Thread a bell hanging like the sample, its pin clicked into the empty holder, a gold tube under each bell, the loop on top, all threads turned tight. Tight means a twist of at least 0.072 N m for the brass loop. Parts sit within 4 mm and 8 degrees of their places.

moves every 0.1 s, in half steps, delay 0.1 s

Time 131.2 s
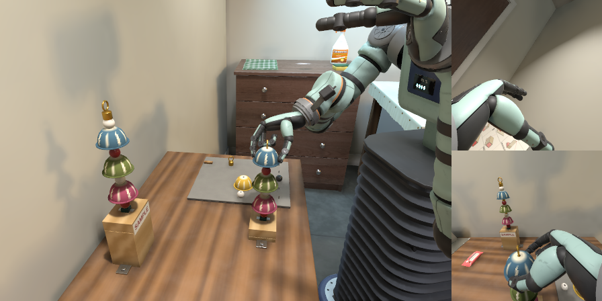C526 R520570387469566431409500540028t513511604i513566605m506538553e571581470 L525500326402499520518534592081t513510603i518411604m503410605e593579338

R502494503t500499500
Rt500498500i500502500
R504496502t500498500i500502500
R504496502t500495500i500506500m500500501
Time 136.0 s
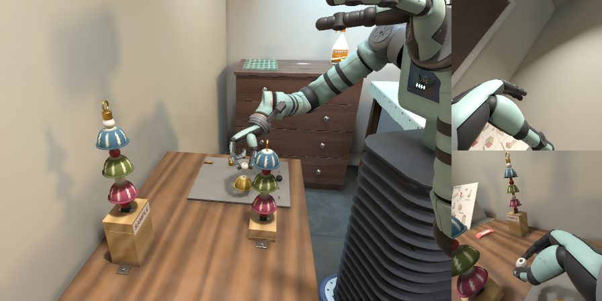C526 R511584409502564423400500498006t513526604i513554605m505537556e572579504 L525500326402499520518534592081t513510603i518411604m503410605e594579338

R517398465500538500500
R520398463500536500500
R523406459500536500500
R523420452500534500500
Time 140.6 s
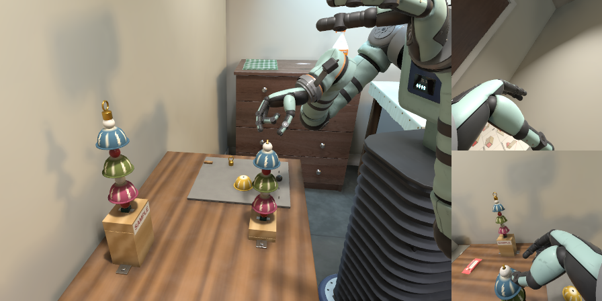C526 R522557400469564429409500540017t513518604i513560605m505537562e569580475 L525500326402499520518534592081t513510603i518411604m503410605e593579338

R496488558e503504537
R497496531
hold
hold
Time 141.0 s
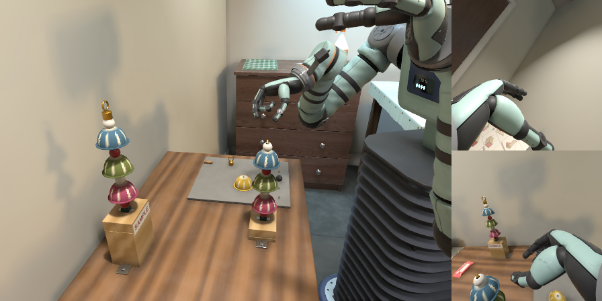C526 R521556408469564429408500540017t513518604i513560605m505537562e569581480 L524500326402499520518534592081t513510603i518411604m503410605e593579338

hold
Ri500501500
Rt500497501i500505502m500500504
Rt500488501i500514502m499503518
Rt500478501i503519501m498522537
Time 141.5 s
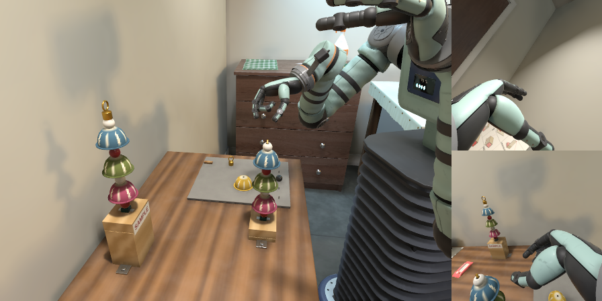C526 R521556408468564430409500540020t512517605i513563606m505536564e569581480 L525500326402499520518534592081t513510603i518411604m503410605e593579338

Rt500475499i505522498m499541539
Rt500481497m501550525
Ri505510497m502531508
Ri503504499m502519500
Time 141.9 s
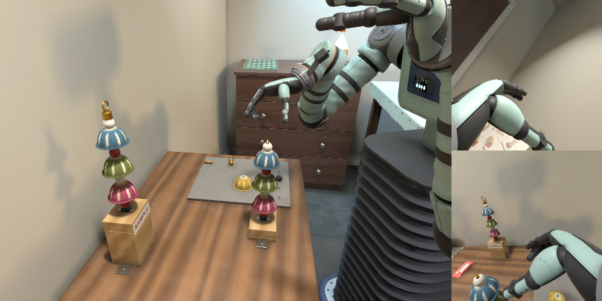C526 R521556408468564430409500540077t512492604i517587605m504578606e569581480 L525500326402499520518534592081t513510603i518411604m503410605e593579338

hold
hold
hold
hold
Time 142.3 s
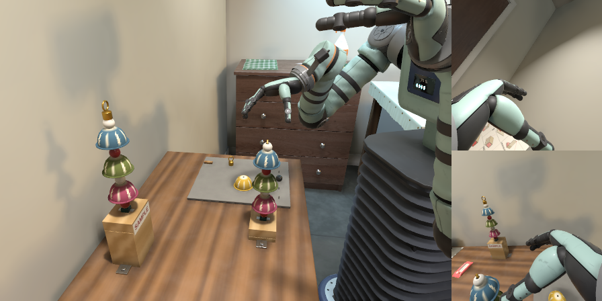C526 R521556408468564430409500540080t512490603i520589604m506589605e569581480 L525500326402499520518534592081t513510603i518411604m503410605e593579338

R498500508503494501500t500508502i500497501m500498500
R496506516507488501500t500513502i500492501m500492500
R493514527513482502500t500516501i500488501m500488500
R490520535518476504500t500512500i500488500m500489500
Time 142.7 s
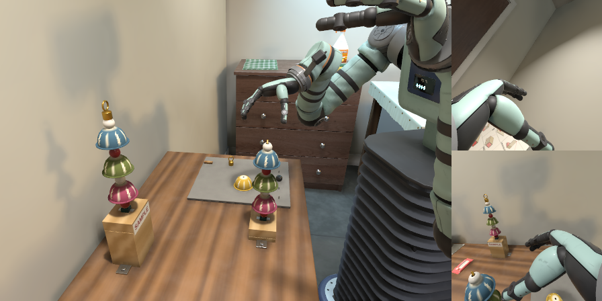C526 R520558411474567431406497533069t513500605i520581606m506583605e568580487 L525500326402499520518534592081t513510603i518411604m503410605e593579338

R488522539519472505500t500509500i500490500m500488500
R486522540520470507500t500511500i500489500m500488500e497472580
R486522540520470507500t500513500i500489500m500488500e500470576
R486524540521470504500t500512500i500489500m500488500
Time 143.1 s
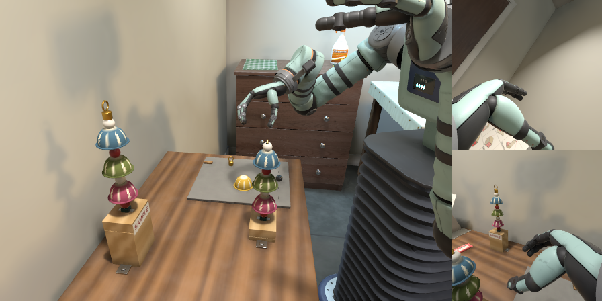C526 R517564419484577438401488510042t512513605i520568606m506568606e568575503 L524500326402499520518534592081t513510603i518411604m503410605e593579338

R488524539521470504500t500500499i500495500m500494500
R488524539519472505500t501504499i500497499m500497499
R488524539519472505500t500501500i500497500m500498500
R488522539521470504500t500503500i500495500m500496500
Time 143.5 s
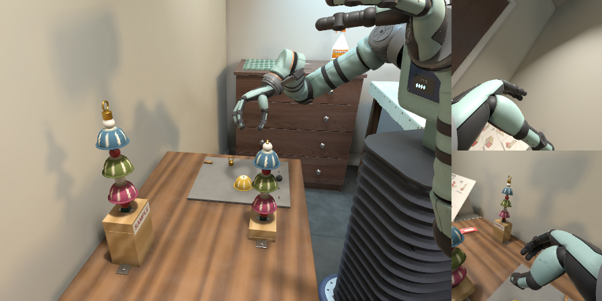C526 R514570428494585448402484486030t513519604i520561605m506562605e569570515 L524500326402499520518534592081t513510603i518411604m503410605e593579338

R488524539521470504500t500499500i501500500m499500500
R486526540522472506500t500504499i500498499m500497499
R485526543520472507500t500501500i500499500m500498500
R486528545519470505500t500502500i500498500m500498500
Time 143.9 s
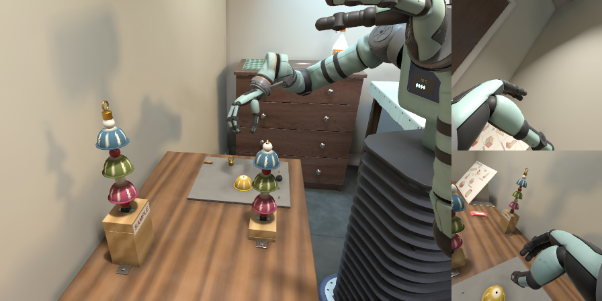C526 R510577437500592461409484463025t513521604i520559605m505559605e570564523 L524500326402500520518534592081t513510603i518411604m503410605e593579338

R487530546521470504500t500503500i500497500m500498500
R486530547522470506500t500504499m500498499
R485530546522470506500t500501500i500499500m500499500
R486530545522472506500t500498500i500501500
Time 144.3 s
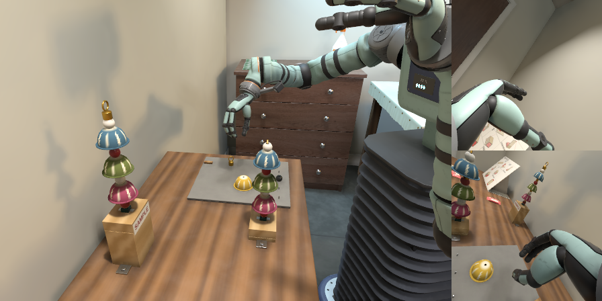C526 R507584448503597476421488440020t513524604i520556605m505557604e571560527 L524500326402500520518534592081t513510603i518411604m503410605e593579338

R486530545522472506500m500501501
R487532542521470504500
R490536535521472504500
R493542527519476505500
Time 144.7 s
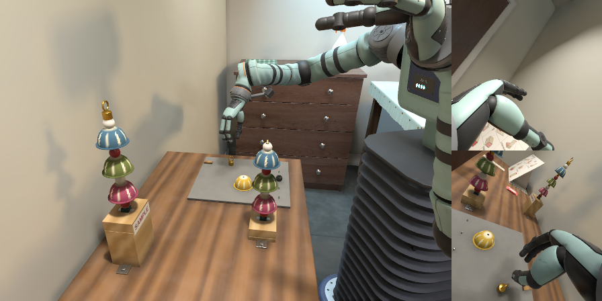C526 R504591457503599490434495425024t513521604i520557605m505558605e571558528 L524500326402500520518534592081t513510603i518411604m503410605e593579338

R496542516514480504500
R499536507511486503500
R501518502
R503502501
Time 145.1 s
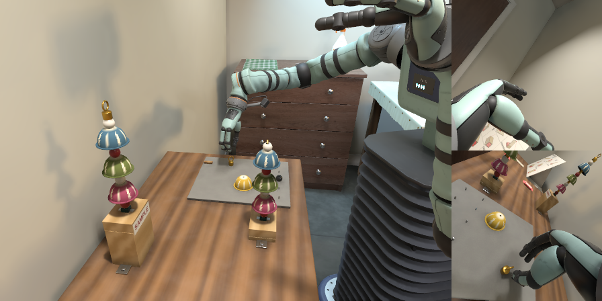C526 R502600460501600500445500417024t513521604i520558605m505558605e570560526 L524500326402500520518534592081t513510603i518411604m503410605e593579338

hold
hold
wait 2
R501496497
hold
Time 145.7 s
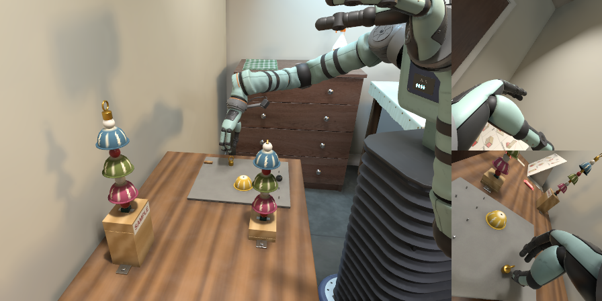C526 R502600460500600500444501417024t513521604i520558605m505558605e570560526 L524500326402500520518534592081t513510603i518411604m503410605e593579338

hold
hold
R502514499
R502530499
R503540498e509530483
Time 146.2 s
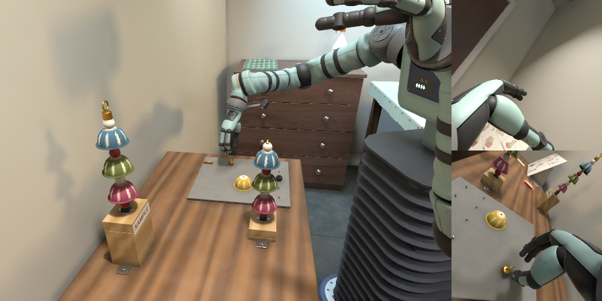C526 R502603460501600500444501417024t513521604i520558605m505558605e571562525 L525500326402499520518534592081t513510603i518411604m503410605e593579338

R503546498t500501501i500498501m500497500e511532482
R502538499t500504501i500496501m500495500
R502524499499500503500i500495500m500494500
R503510498t500505500i500493500m500494500
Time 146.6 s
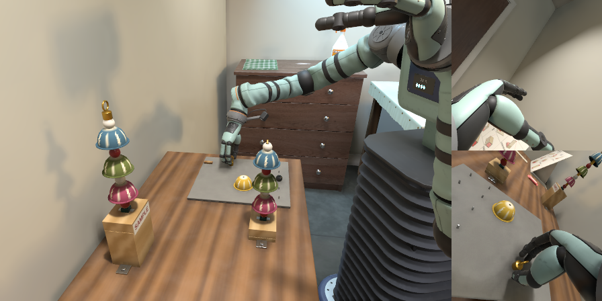C526 R502612460500600500444500417020t513522605i520555606m505555606e573567523 L524500326402500520518534592081t513510603i518411604m503410605e594579338

Rt500506500i500493500m500494500
Rt500506500i500494500m500494500
Rt500502500i500493500m500498500
Rt500504499i500497499m500498499
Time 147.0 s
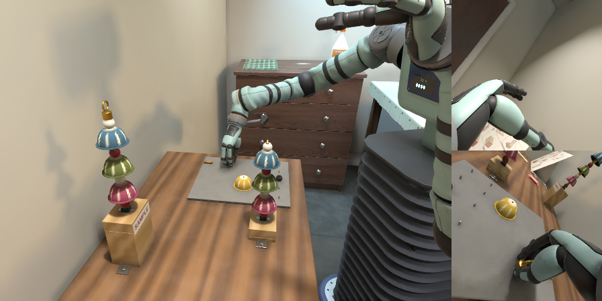C526 R502613459500600500444500417010t513526605i520549606m506549606e573568523 L524500326402499520518534592081t513510603i518411604m503410605e594579338

Rt500508497i499496498m500496497
Rt501512496i498496497m499495497
R501488502t501510497i499497498
R502474499
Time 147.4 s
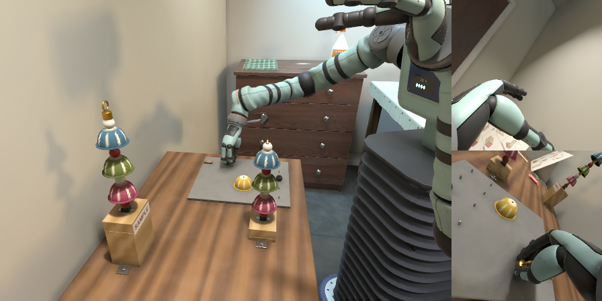C526 R502613460500600500444500417008t513527605i520548605m505549605e573567523 L524500326402500520518534592081t513510603i518411604m503410605e594579338

R502458496i499496499
R502444492500498500500
R509432467499490498500
R515426441499482498500
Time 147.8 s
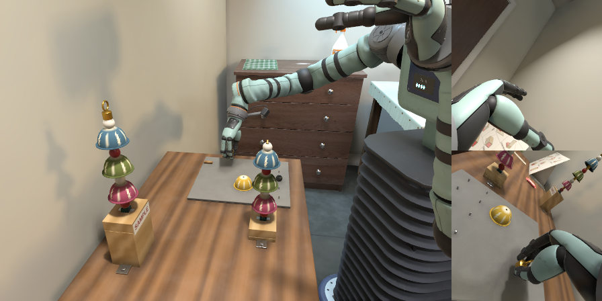C526 R503603458499600500446500416008t513527605i520548606m505549605e570562524 L524500326402499520518534592081t513510603i518411604m503410605e594579338

R517424428500478500500i499495498
R519424420500476500500t501510497
R519426420500476500500
R520426422500476500500
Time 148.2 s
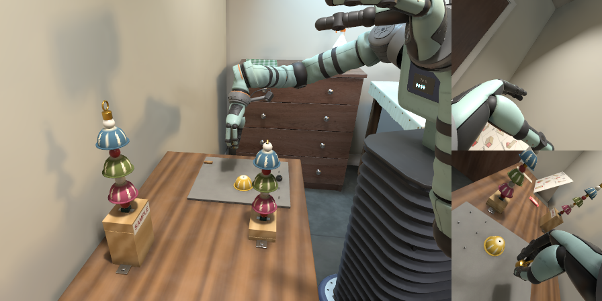C526 R506587442500600500460500408008t513527605i520548605m505549605e560556517 L524500326402500520518534592081t513510603i518411604m503410605e594579338

R519426420499478498500
R519428420499478498500
R520426422500476500500
R518426423500476500500
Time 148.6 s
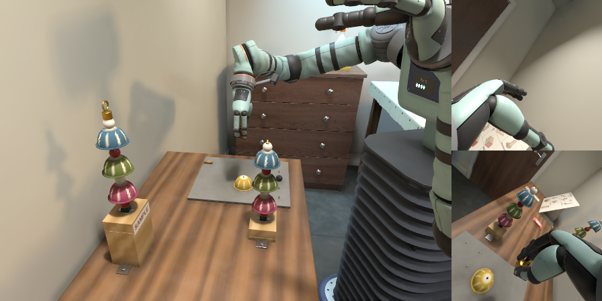C526 R511572425500600500477500403008t513528605i520548605m505549605e551547504 L524500326402500520518534592081t513510603i518411604m503410605e593579338

R520426422500476500500
R520428422500478500500
R521438419498478501500
R520452417498480501500e485474417
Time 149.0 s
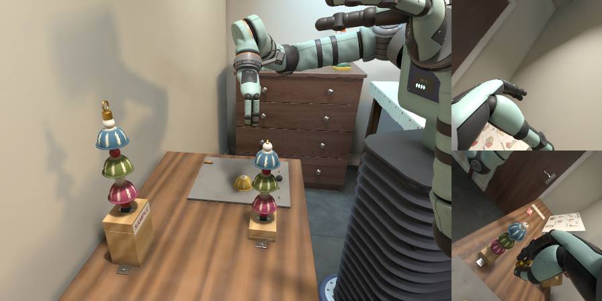C526 R515557407500600501495501400008t513528605i520548605m505549605e545537488 L524500326402499520518534592081t513510603i518411604m503410605e593579338

R519472420498484501500t501511496i499494498m500494497
R519492427498490501500
R516502443498494501500
R511504459500496500500t501511497m500494498
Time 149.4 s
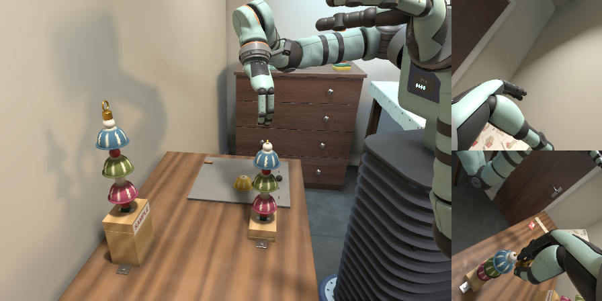C526 R519553390500600500506500400008t513528604i520548605m505549605e545534474 L524500326402499520518534592081t513510603i518411604m503410605e593579338

R507502480
R504498495498500501500
hold
hold
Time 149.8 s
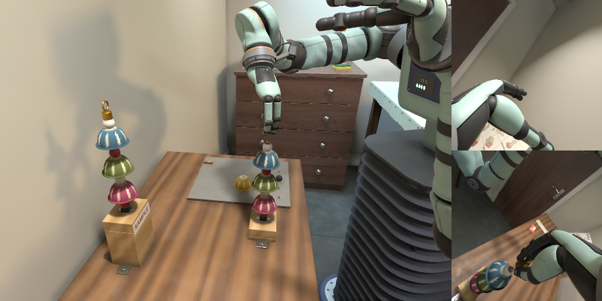C526 R520553386501600501507501400008t512528604i520547605m505549606e545534471 L525500326402499520518534592081t513510603i518411604m503410605e593579338

hold
hold
R502498503
R503498505
hold
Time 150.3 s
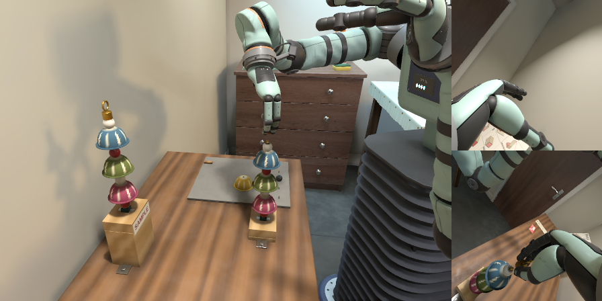C526 R520554386500600500507500400008t512528604i520547605m505549606e545534471 L525500326402499520518534592081t513510603i518411604m503410605e593579338

hold
hold
R504506502
R504516502
R504514502
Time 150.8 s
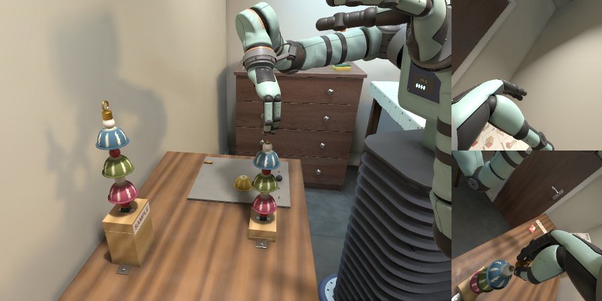C526 R520555386500600500507500400008t512528604i520547605m505549606e545536472 L525500326402499520518534592081t513510603i518411604m503410605e593579338

R504508502
R504506502
R503504501
R501504502
